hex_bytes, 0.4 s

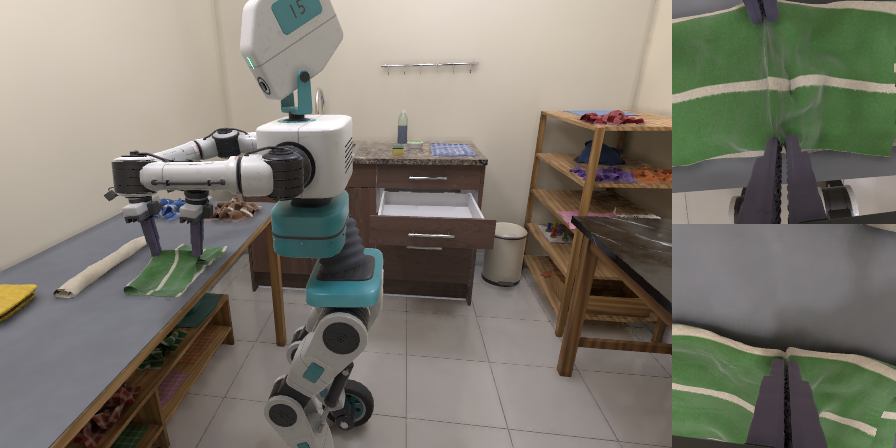R -577 508 1154, 10 99 -1, 10 0 99, 2. L -443 508 1140, -14 99 3, 10 -1 99, 6. Base. Camera 1351, -1 35 94, 100 2 0

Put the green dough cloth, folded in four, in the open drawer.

8067FE840800800800FFF814800823800800800A32800800800
